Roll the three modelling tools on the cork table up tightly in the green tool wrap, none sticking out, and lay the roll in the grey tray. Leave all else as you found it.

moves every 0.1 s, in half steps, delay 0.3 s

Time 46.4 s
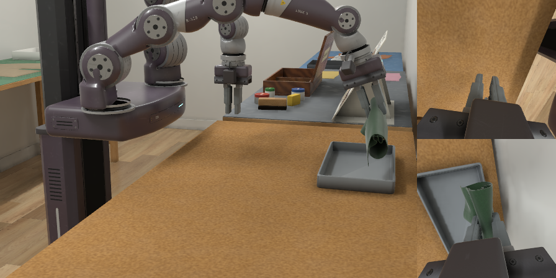C514 R599569580536593496588464470023e510503589 L517580645500600500405500532015e486466671

R492544501502500506500
R483546506501500508500
R477542507501500510500
R473538509502500512500
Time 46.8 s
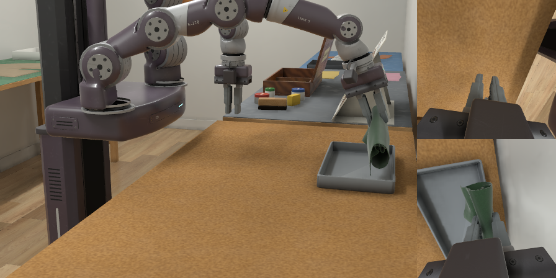C514 R600575578535593496589465470023e512507588 L517580645500600500405500532015e486466671

R470532510502500512500
R468526511501500510500
R473522509501500508500
R479520507501500508500
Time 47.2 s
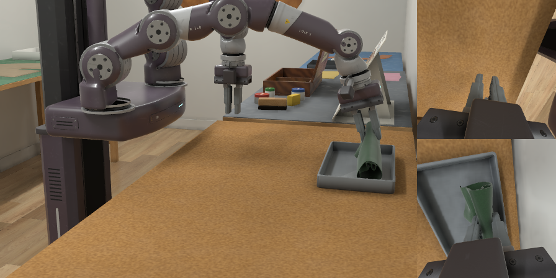C514 R596585579528596497591472469023e513511588 L517580645500600500405500532015e486466671

R487516504500500506500
R492510502
R494504502501500502500
R496500499
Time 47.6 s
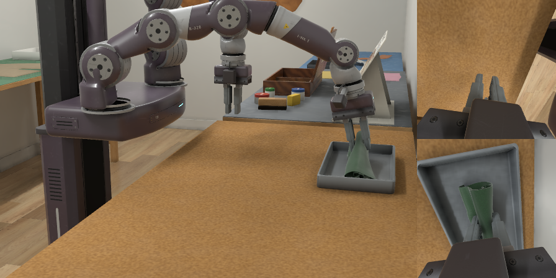C514 R590591581521598498593479469023e513511589 L517580645500600500405500532015e486466671

hold
hold
hold
hold
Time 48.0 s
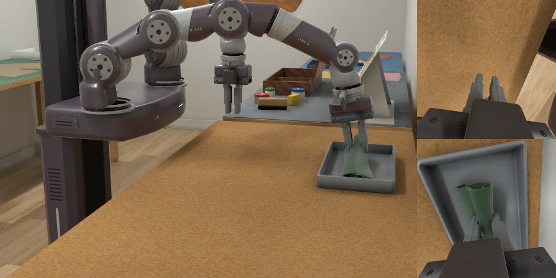C514 R589592582519598498593481469023e513512589 L517580645500600500405500532015e486466671

hold
hold
hold
R498500501500500500533
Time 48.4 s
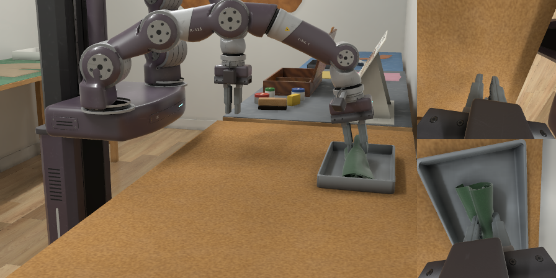C514 R589592581519598498593481469023e513512589 L517581645500600500405500532015e486466671

hold
hold
hold
R498492501
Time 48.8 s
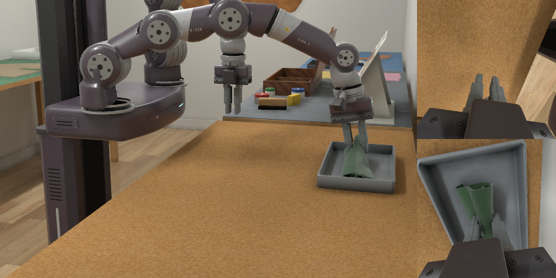C514 R589592581519598498593481469025e513512589 L517580645500600500405500532015e486466671

R498484501501500497500
R498474501501500496500
R498462501499500496500
R494450502499500496500
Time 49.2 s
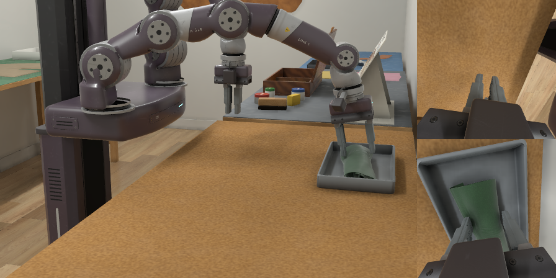C514 R590592581519598498593481469056e513512589 L517580645500600500405500532015e486466671

R489440504500500494500
R477434507
R466430511
R458432514
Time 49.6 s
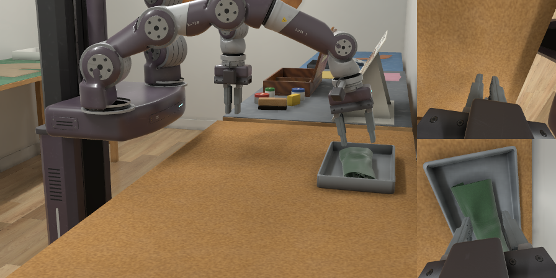C514 R589584582523597498593478469056e511506589 L517581645500600500405500532015e486466671

R456438512
R461450511
R473462509
R483478506
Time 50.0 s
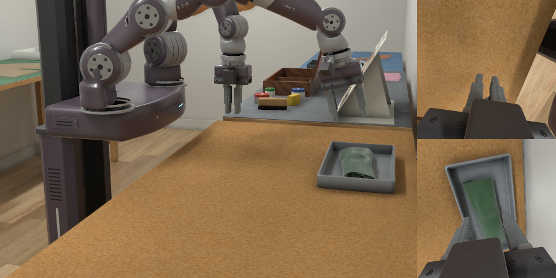C514 R583570584525597498592476469056e503493590 L517580645500600500405500532015e486466671

hold
hold
R498498501
hold
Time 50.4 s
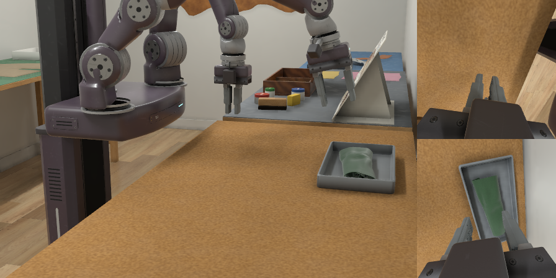C514 R577562585524597498592476469056e497486592 L517580645500600500405500532015e486466671

hold
hold
hold
hold
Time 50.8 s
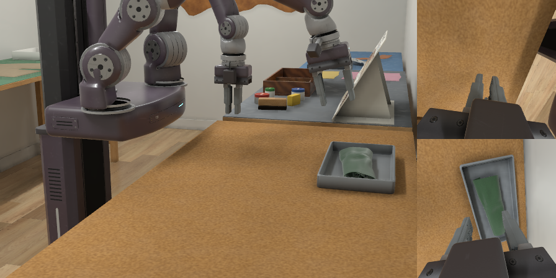C514 R577562585524597498592476469056e497486592 L517580645500600500405500532015e486466671

hold
hold
hold
hold
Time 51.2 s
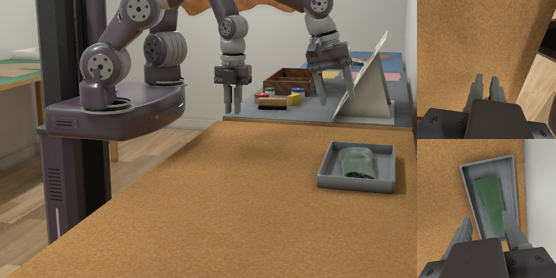C514 R577562585524597498592476469056e497486592 L517580645500600500405500532015e486466671

hold
hold
hold
hold
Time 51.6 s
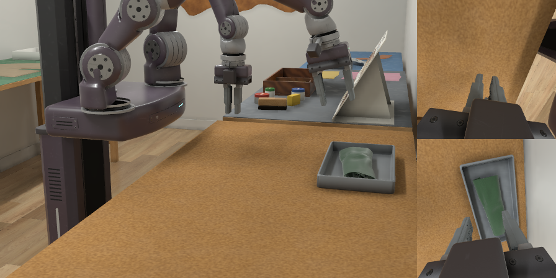C514 R577562585524597498592476469056e497486592 L517580645500600500405500532015e486466671

done
